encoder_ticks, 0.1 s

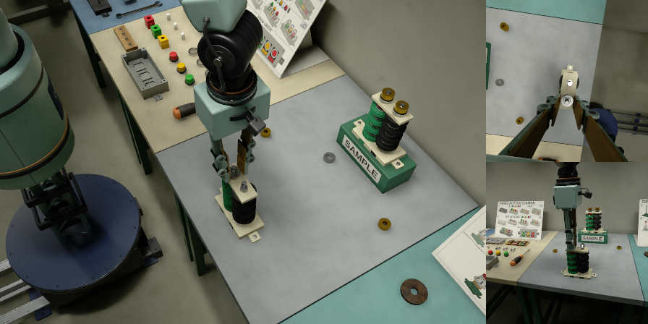R joints 52 39 122 -1 19 -141, 426 -501 167, 0 0 -100, -100 0 0, 33. Torso joints 227. Camera 159 -1014 970, 29 52 -81, 87 -49 0
2634,2487,3438,2037,2266,447,33,227

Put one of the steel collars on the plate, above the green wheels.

2636,2487,3439,2044,2265,439,45,227
